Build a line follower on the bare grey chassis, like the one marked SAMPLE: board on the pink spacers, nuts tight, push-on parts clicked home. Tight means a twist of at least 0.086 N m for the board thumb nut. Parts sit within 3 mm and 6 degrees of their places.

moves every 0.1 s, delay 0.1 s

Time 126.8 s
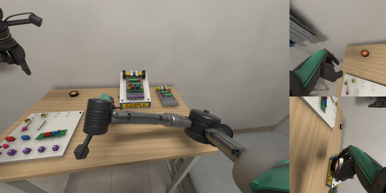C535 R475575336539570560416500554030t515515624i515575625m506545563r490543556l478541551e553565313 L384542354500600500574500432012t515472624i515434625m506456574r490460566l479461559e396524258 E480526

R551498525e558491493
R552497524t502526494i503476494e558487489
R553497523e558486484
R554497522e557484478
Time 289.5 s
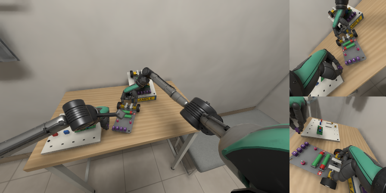C539 R479607373495594467401500513037t516511624i515583625m506543575r490540566l479539559e551568320 L463597326499600501506501400001t515465624i516442626m507455562r490458556l478458551e395560252 E476534

L547513513500513500500
Rt495503501 L534522510500509499500
Ri500499501 L518527506500504499500
L506522502
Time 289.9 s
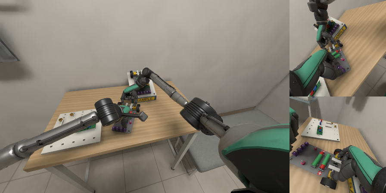C539 R479607373495594467401500513037t516512624i515583625m506543575r490540566l479539559e551568320 L482602331499600501489501401001t515465624i516442626m507455562r490457556l478458551e406563262 E476534

hold
L499503501
Rt495502499i500500499
hold
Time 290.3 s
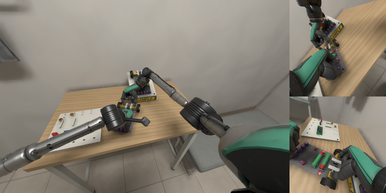C539 R479607374495594467401500513036t516511625i515582626m506543575r490540566l479539559e551568320 L484607331500600501489501401001t515465624i516442626m507455562r490457556l478458551e408566261 E476534

hold
Ri501500500 L499503501e498498500
L499505501500500499500
L499508501
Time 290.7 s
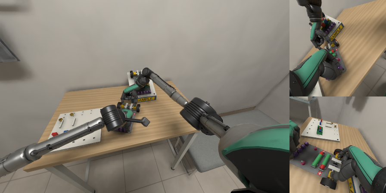C539 R479607373495594467401500513037t516511624i515582625m506543575r490540566l479539559e551568320 L484608331500600501489501401001t515465624i516442626m507455562r490457556l478458551e408566261 E476534

L500509501
Ri499500500 L500506501
hold
hold
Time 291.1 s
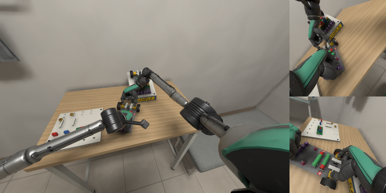C539 R479607373495594467401500513037t516511624i516582625m506543575r490540566l479539559e551568320 L484610331501600501489501401001t515465624i516442626m507455562r490457556l478458551e408567260 E476534

L500505501
L499509501499499500500
L499511501
Rt496502500 L498513501
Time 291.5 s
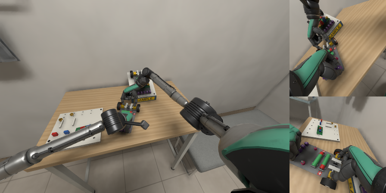C539 R479607373495594467401500513037t516511624i515582625m506543575r490540566l479539559e551568320 L484611331501600501489501401001t515465624i516442626m507455562r490457556l478458551e408567260 E476534

Ri500500501 L498513500
hold
L498508501
Ri501501500 L498504501
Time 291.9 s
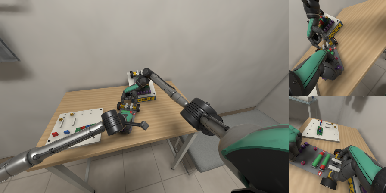C539 R479607374494594468401498513037t515511624i515582625m506543575r490540566l479539559e551568320 L484612331501600501489502401001t515465624i516442626m507455562r490457556l478458551e408568260 E476534

R500511500499499499500 L499501501
L499498501
Rt496502500 L499498501
R501510499
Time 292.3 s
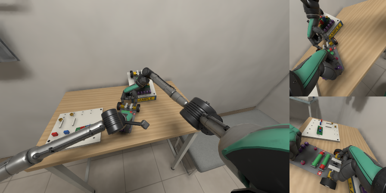C539 R479607373495594467401499513037t517511624i516582626m506543575r490540566l479539559e551568320 L484611331501600500490500401001t515465624i516442626m507455562r490457556l478458551e408567260 E476534

hold
Ri499501500
Rt495502500
L500501501
L500502501t502481493i504520492
Lt501493498i501507498
Lt500501500i499500500
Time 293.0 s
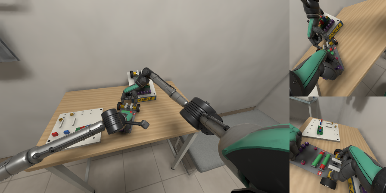C539 R479607373495594467401500513037t516511624i515583625m506543575r490540566l479539559e551568320 L484611331501600500490500401001t515465624i517442626m507455562r490457556l478458551e408568260 E476534

Lt499501500i497499500
Lt499502500i499499500
Lt500502499i499498499
Lt500506500i499494499m500500502r500501502l500501501
Lt500506500i499492499m500503504r500503503l501503503
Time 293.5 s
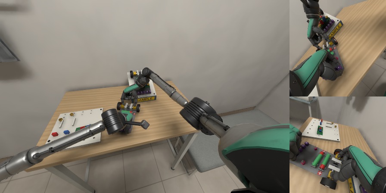C539 R479607373495594467401500513037t516511624i515583625m506543575r490540566l479539559e550568320 L484611331501600500490500401005t515467624i516440626m507455562r490457556l478458551e408568260 E476534

Lt500504501i499494500m500500505r500502506l500501504
Li500498500m500502506r500501504l501502504
Ri499500500 L499499502i500501500m499500507r500500503l501501505
L499489502r500500502
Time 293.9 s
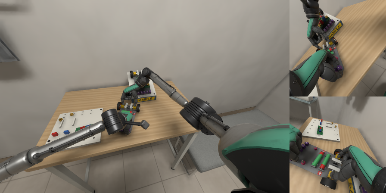C539 R479607373495594467401500513037t516511624i515583625m506543575r490540566l479539559e550568320 L484612331501600500490500401014t515473625i515432625m507457567r490460561l478460555e408568260 E476534

L499478502m500499504r500500502l500500503e496489504
Rt495502500 L493468502r500500502e493484504
Ri500500499 L485466503500501500500i500499500r500500502e488483500
L472478505500502500500i500499500r500500502l500500501
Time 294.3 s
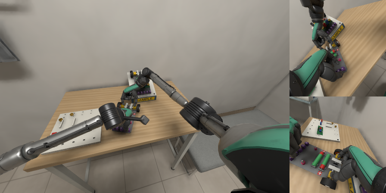C539 R479607373495594467401499512037t516511624i515583625m506543575r490540566l479539559e550568320 L482603331501600500490501401013t515473625i515433625m507457573r490460564l479461559e406564261 E476534

L463494507500503501500r500500502
Ri500500501 L469510506
L483518504i500501500
Rt495502500 L494515502
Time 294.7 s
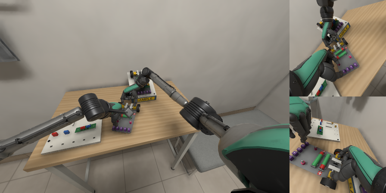C539 R479607373496594467401500513037t516511624i515582625m506543575r490540566l479539559e550567320 L471598333500600501487501401014t515473625i515432625m507457574r490460566l478461559e399561256 E476534

hold
hold
hold
L500510500500497500500
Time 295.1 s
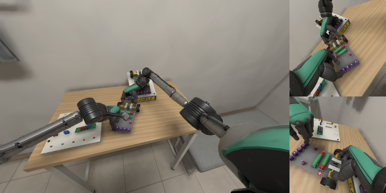C539 R479607373495594467401499513037t516511624i515582626m506543575r490540566l479539559e550568320 L469603333500600501486501401013t515473625i515433625m507457574r490460566l478461560e398562255 E476534

L501518499501494500500
L501521500
L500517501500498500500
Ri501500500 L500511501
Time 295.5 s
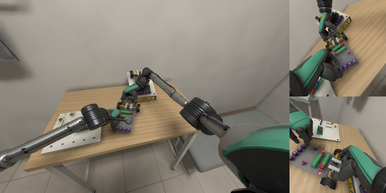C539 R479607373495594467401499513037t516511624i515582626m506543575r490540566l479539559e551568320 L469608332500600502492502400013t515473625i515433625m507457574r490460566l478461560e400565254 E476534

L500504501
hold
Lt500496500i500503500
Lt500494500i500505500
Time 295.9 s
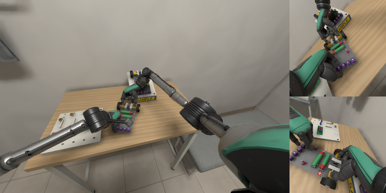C539 R479607373495594467401500513037t516511624i516582626m506543575r490540566l479539559e551568320 L469611332500600501492501400013t515473625i515433625m507457574r490460566l478461560e400566254 E476534

Lt500494500i500505500
Ri499500499 Lt500494500i500505500
Lt500495500i500505500
Lt500495500i501506500
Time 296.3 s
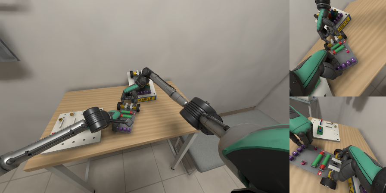C539 R479607373496594467401500513037t516511624i515582625m506543575r490540566l479539559e550568320 L469611332500600502492501400004t515466625i515439626m507457574r490460566l478461560e400566254 E476534

Lt501495498i501506498
Lt501485494i502514494m500500498r500499498l501500498
Ri500500501 Lt503476490i504522490m500500497r500500497
Lt503474489i505524489m500500497l501500497
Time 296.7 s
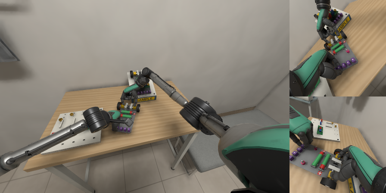C539 R479607373496594467401500513037t516511624i515582625m506543575r490540566l479539559e550567320 L469611332500600502492502400001t515465625i516441625m507457573r490460566l479461559e400566254 E476534

Lm500500497r500500497
Lm500500497r500500497l501500497
Lt503476490m500500497r500500497
Lm500500497r500500497l500500498
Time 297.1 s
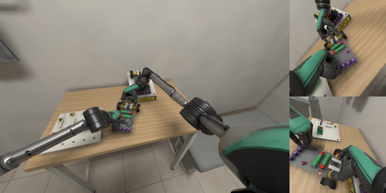C539 R479607373495594467401500513037t516511624i515582626m506543575r490540566l479539559e550568320 L469611332500600502492501400000t515464624i516441625m507456569r490460561l479461555e400566254 E476534

Lm500500497r500500497l500500498
L500499501
L500490501m500500497r500499498l500499498
L499478502e496489504
